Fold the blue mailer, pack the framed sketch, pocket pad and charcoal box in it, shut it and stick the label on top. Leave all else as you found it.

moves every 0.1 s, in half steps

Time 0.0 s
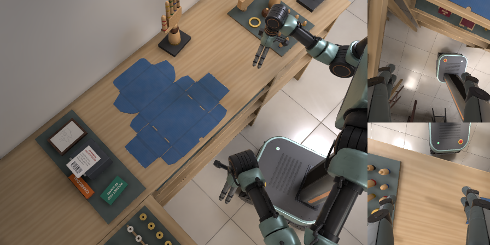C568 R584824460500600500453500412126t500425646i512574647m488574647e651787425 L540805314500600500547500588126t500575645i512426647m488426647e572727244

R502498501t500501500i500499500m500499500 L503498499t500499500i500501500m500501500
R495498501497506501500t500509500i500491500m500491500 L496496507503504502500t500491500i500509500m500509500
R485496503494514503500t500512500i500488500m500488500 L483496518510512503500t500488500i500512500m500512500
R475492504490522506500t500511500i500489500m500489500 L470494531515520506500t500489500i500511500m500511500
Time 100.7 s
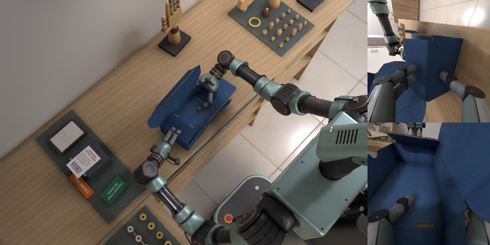C568 R506845409438543435423482561058t500464645i512540646m488538647e595801392 L487833366540551576469586459044t500531646i512469647m488470646e518817267

L509532508472488509500
L509536505474484501500
L507528504483488497500t500501500i500502500
hold
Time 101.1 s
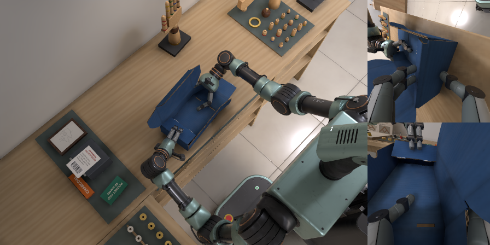C568 R506845409438543435423482561058t500464645i512540646m488538647e595801392 L488838366532564570471577443045t500531645i512469647m488468646e523819271

hold
Lm500504500
Li500503499
L501508503497502498500i500501499m500501500
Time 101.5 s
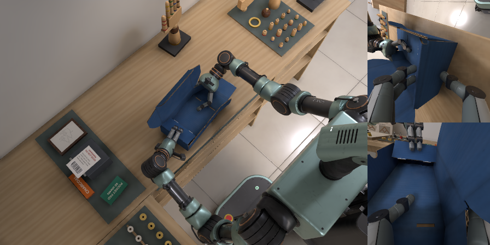C568 R506845409438543435423482561058t500463645i512540646m488538647e595801392 L488838366531565569471576442046t500531645i512469647m488468647e523819271

L501508505489508503500i500501500
L502506508483516509500i500499500m500499500
L501502510479520511500t500501500i500499501m500499500
L500502512477520512500
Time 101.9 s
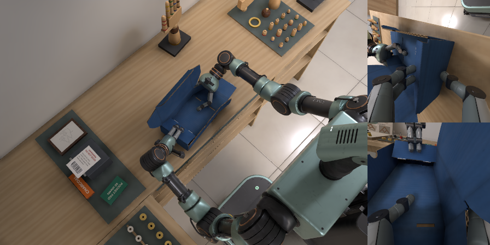C568 R506845409438543435423482561058t500463645i512540646m488538647e595801392 L488838367534573559462568438048t500532645i512468647m488466647e522818279

L500502512477520512500
L499500509479518511500t500496499i500504499m500503499
L500500507487512506500t500494499i500506499m500505500
hold
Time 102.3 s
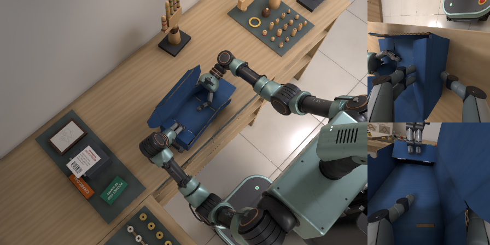C568 R506845409438543435423482561058t500463645i512540646m488538647e595801391 L488838369534583545449556435047t500532645i512468647m488467646e521815289

L499504502t500494499m500503500
L497504501t500494499
L498504499i500504499m500503499
L498504499i500505499
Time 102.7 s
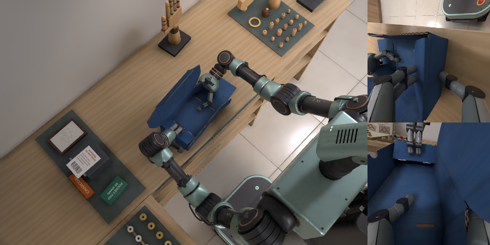C568 R506845409438543435423482561058t500463645i512540646m488538647e595801392 L488839368534583544449556435043t500529645i512469647m488469646e521815289

L498504499
L498504499
L497504498
L497506498t500496500i500505500m500503500
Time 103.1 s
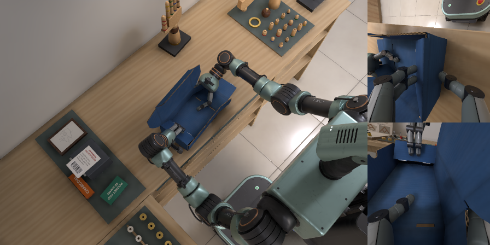C568 R506845409438543435423482561058t500463645i512540646m488538647e595801392 L488839368534583544449556435041t500528645i512470646m488470646e521815289

hold
L498504499m500504500
L497504498t500497500i500505499m500504500
Lt500496500i500506499m500504500
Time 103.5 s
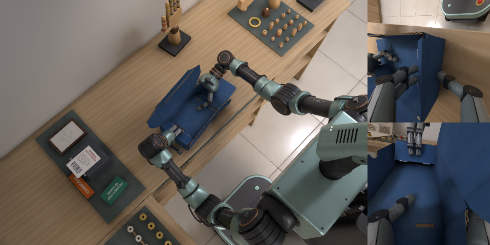C568 R506845409438543435423482561058t500463645i512540646m488538647e595801392 L487840367534583544449556435036t500525645i512472647m488472646e521815288

L496506500t500496499i500507498m500505499
L497506498t500495499i500508499m500507499
L497504498t500495499i500509498m500508498
L497504498t500495499i500510498m500509498
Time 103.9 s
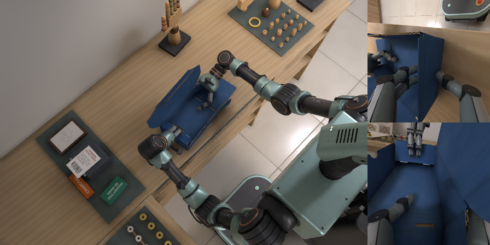C568 R506845409438543435423482561058t500463645i512540646m488538647e595801391 L487840367534583544449556435032t500522644i512473647m488473646e520815288

L495504497t500494499i500511498m500509498
L495504497t500494498i500512497m500510497
L495504497t500493498i500512497m500510497
L497504498t500493498i500511497m500510498
